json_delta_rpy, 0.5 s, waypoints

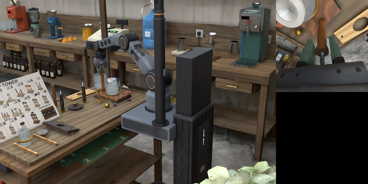R 631 -156 178, 0 1 -100, 59 81 1, 33. Base. Camera -904 1451 833, 57 -75 -34, -80 -60 -4

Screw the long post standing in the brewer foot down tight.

{"arm": {"position": {"x": -0.6, "y": 0.3, "z": 0.6}, "rotation": {"roll": -0.7, "pitch": -0.3, "yaw": 63.8}}}
